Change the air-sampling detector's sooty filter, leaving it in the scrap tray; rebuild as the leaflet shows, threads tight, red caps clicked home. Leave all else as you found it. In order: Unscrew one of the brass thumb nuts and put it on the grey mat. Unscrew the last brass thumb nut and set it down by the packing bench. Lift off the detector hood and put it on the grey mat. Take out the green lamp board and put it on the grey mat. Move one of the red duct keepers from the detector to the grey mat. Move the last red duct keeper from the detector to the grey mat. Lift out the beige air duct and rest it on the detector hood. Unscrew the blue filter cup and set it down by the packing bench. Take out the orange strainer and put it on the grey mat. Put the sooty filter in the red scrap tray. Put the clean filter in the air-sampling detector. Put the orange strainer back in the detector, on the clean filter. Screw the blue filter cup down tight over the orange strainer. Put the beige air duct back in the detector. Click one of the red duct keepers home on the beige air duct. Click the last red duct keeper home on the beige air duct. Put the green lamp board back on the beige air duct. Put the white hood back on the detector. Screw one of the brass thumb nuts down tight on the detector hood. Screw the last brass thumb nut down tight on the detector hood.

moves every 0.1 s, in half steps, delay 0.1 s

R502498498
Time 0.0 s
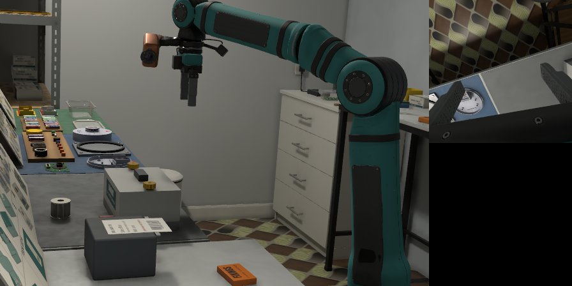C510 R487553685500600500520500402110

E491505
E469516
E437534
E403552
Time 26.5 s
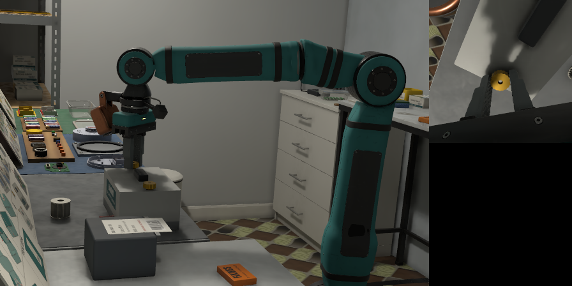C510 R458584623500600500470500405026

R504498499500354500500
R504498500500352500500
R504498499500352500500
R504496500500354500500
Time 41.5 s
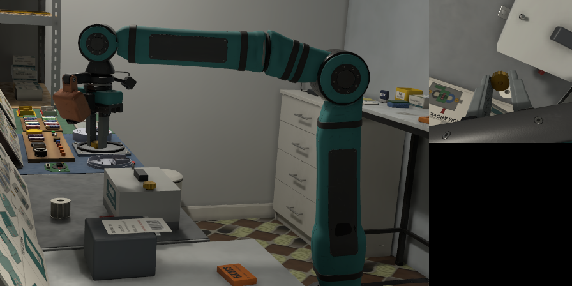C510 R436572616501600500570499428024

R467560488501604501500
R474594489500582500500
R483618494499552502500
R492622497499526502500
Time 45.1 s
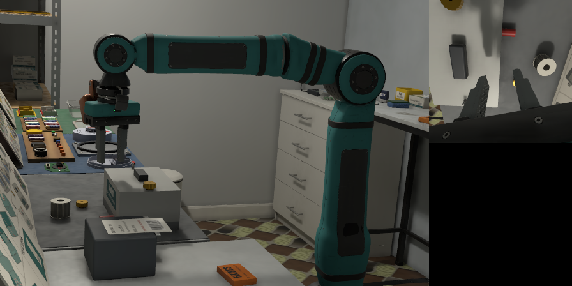C510 R451576598500600500409500459036

R562498454498618499500
R562498453498618500500
R562498456498616500500
R559498457500612500500
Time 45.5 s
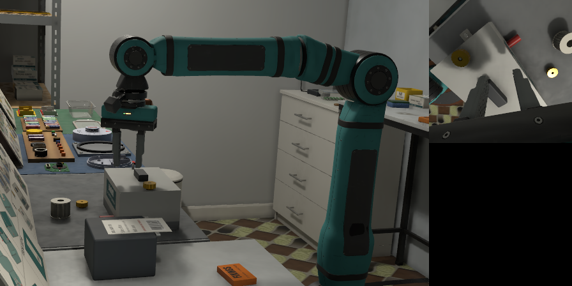C510 R461576590500600500403500526036

R554498462499602498500
R545500466499588498500
R535516476499564498500
R523532483499542499500
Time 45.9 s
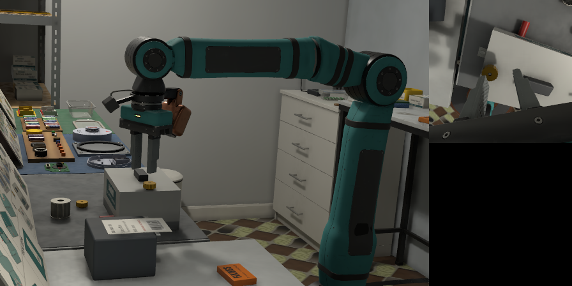C510 R470576584500600500432500574036

R512540492498522499500
R508538496
R504528501500504500500
R504518501
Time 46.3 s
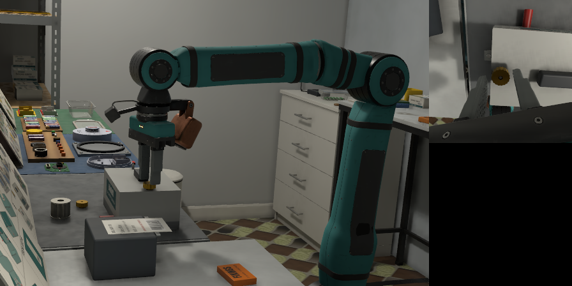C510 R471583582500600500443500582036

R502510501
hold
hold
hold
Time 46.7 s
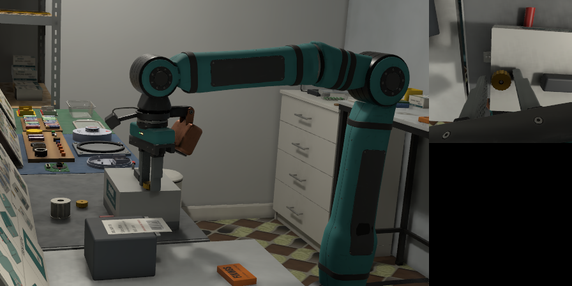C510 R472585582500600500444500583036

hold
hold
hold
R501498503
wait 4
R502496501499454502464
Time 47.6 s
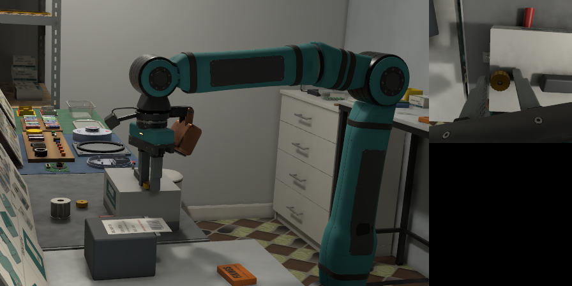C510 R471585583500600500444500583036

R502496501499406502500
R503496502500370500500
R503496503500358500500
R502496503500354500500
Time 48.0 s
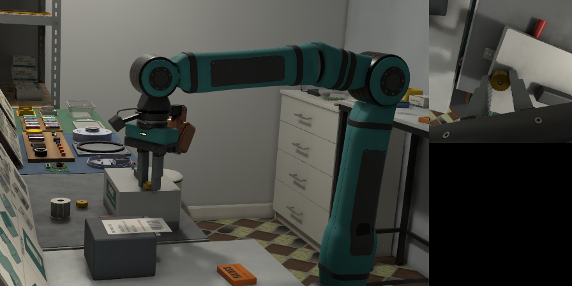C510 R471585582500600500411500546026

R503496501500352500500
R502496502500352500500
R502496502500352500500
R501496502500354500500
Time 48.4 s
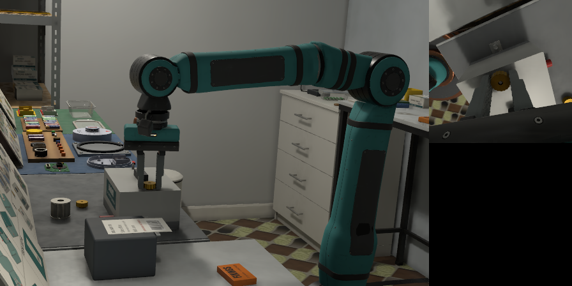C510 R472585582500600500407500465026

R501496503500354500500
R502496501500354500500
R501496502500354500500
R501496502500354500500
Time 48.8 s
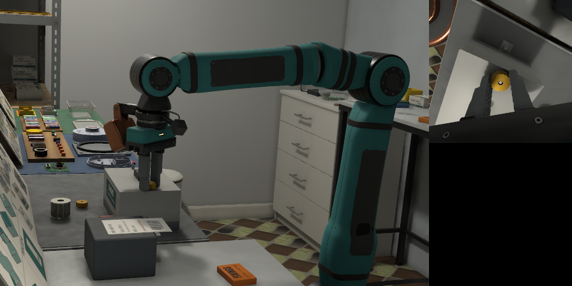C510 R472585583500600500464500407026

R501496502500354500500
R502496502500354500500
R502496502500354500500
R501496503500354500500
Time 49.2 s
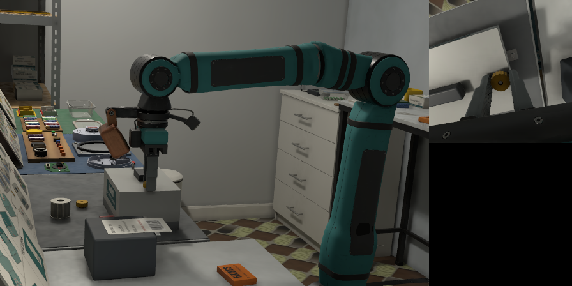C510 R472585583500600500544500410026

R502496501500352500500
R501496501500352500500
R501496502500354500500
R503496501500354500500
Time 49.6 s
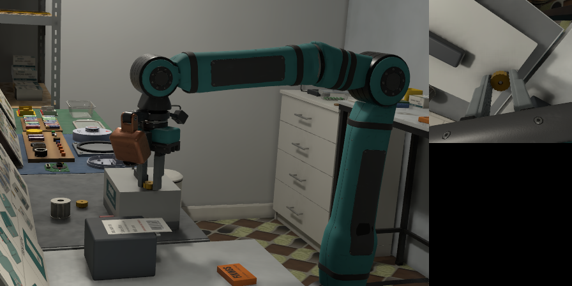C510 R472585583500600500596500473026

R502496502500354500500
R502496502500354500500
R502496500500354500500
R502496501500354500500
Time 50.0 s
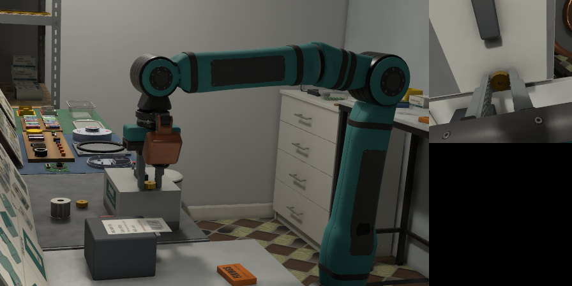C510 R471585583500600500585500553026

R502496501500352500500
R501496502500352500500
R503496501500360500500
R502496501500400500500
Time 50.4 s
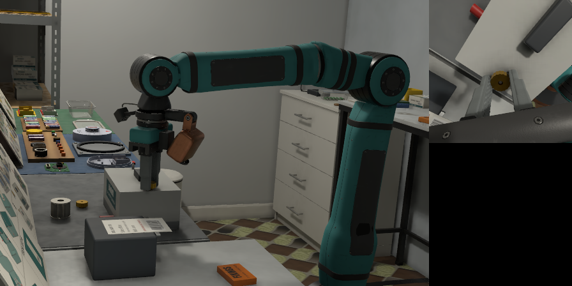C510 R471585583500600500517500599026

hold
hold
hold
R502498502500498500500
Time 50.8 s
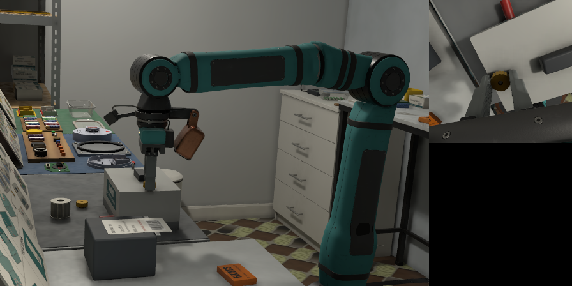C510 R471585583500600500484500599026

hold
hold
hold
R502498502500546500510
R502498502500594500507
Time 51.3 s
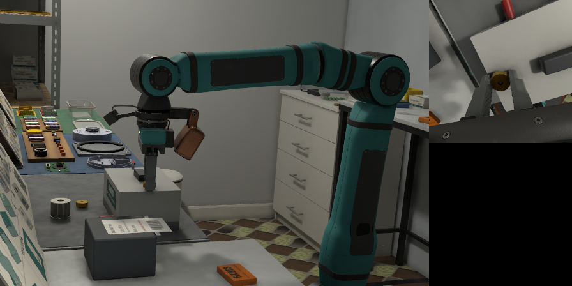C510 R471585583500600500487500599036

R502498500500632500500
R502498500500642500500
R502498500500646500500
R503498501500646500500
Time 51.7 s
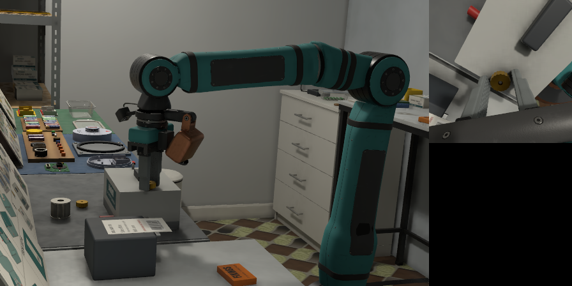C510 R471585583500600500560500580033

R503498500500646500500
R502498501500646500500
R502498501499646502500
R502498501499646502500
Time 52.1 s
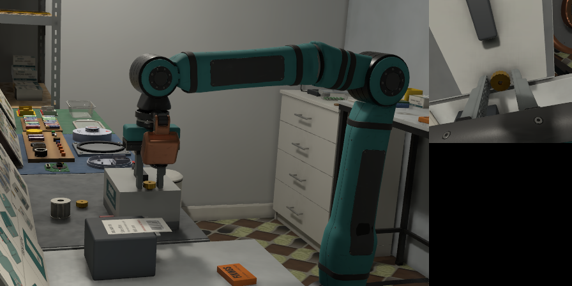C510 R471585583500600500600499509033

R504496500500646502500
R502496502500646500500
R503498501500646500500
R501498502500646500500
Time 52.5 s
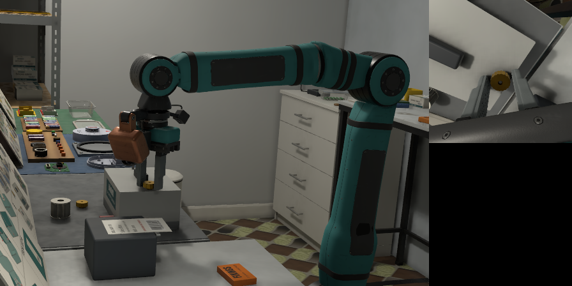C510 R472585583500600500574500433033

R503498500500646500500
R502498501500648500500
R502498501500648500500
R502498500502646500500
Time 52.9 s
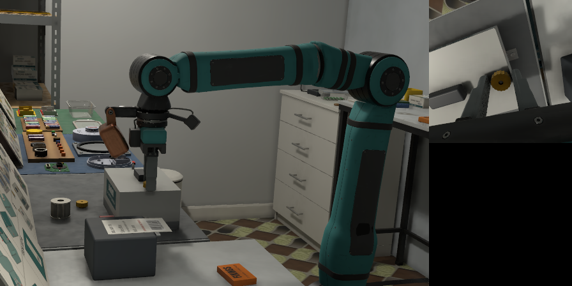C510 R472585583501600500499500400033

R502498500502646502500
R502498500500646502500
R503498501501646502500
R503498500500646500500
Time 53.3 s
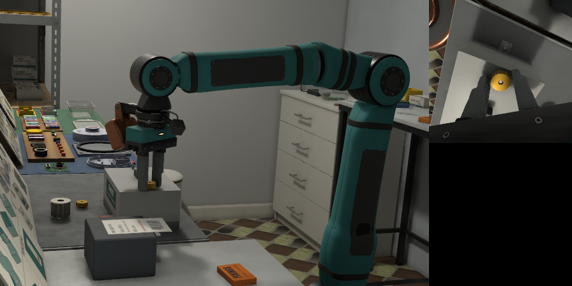C510 R472585583500600500425500434033

R501498501500646500500
R502498501500646500500
R502498501500646500500
R502498500500646500500
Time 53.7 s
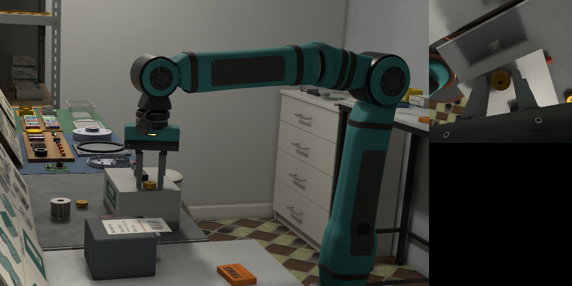C510 R472585583500600500401500511033

R502498500500646500500
R501498502500640500500
R501496502500600500500
R501498501500556500500
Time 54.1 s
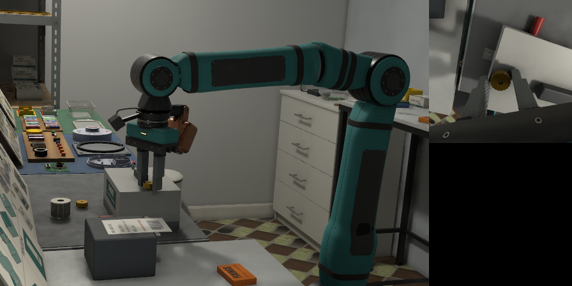C510 R472585583500600500437500577033

hold
hold
hold
hold
R502496501498452499487
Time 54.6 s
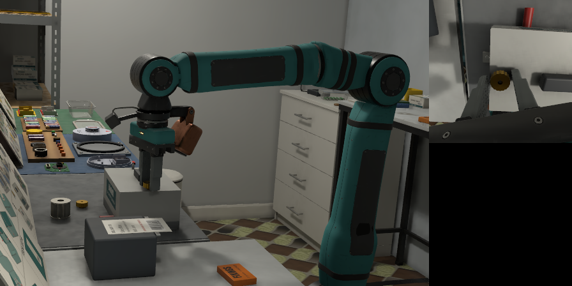C510 R472585583500600500444500583033

R502496501498406499500
R502496501500370500500
R501496501500358500500
R503496501500354500494
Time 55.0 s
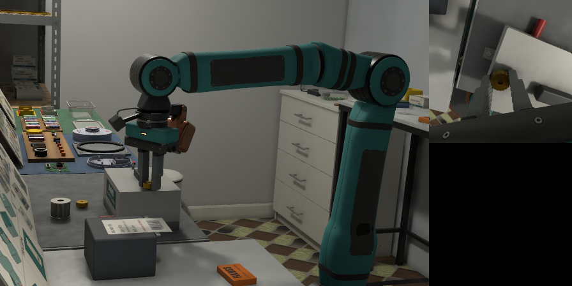C510 R472585583500600500411500546024

R503496501500354500500
R502496500500354500500
R502496500500354500500
R502496501500352500500
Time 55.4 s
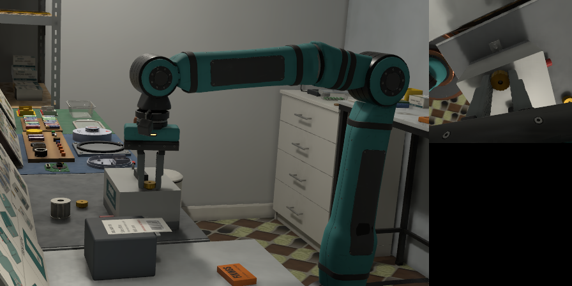C510 R471585583500600500406500465024

R502496501500352500500
R503496500500354500500
R503496500500354500500
R503496501500354500500
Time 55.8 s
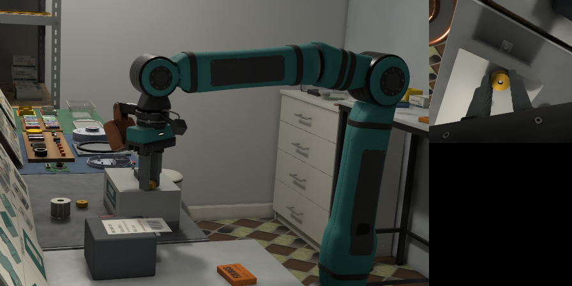C510 R471585583500600500464500407024

R502496501500354500500
R504496502500354500500
R504496503500354500500
R504496501500354500500
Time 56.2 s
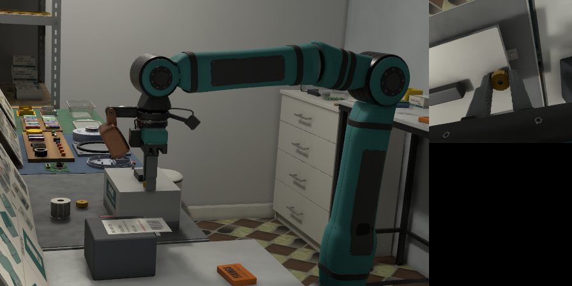C510 R471585582500600500544500410024

R503496502501354498500
R503496503501352499500
R504496502502352499500
R503496503500354500500
